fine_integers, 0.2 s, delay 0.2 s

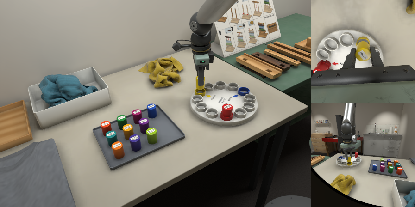R 203 -504 849, -1 0 -100, -50 -87 0, 33. Base. Camera 715 156 1361, -34 -73 -60, -87 48 -9
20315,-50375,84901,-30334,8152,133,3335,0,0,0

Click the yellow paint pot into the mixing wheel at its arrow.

20328,-50384,81600,-30344,8167,110,2355,-7,0,0
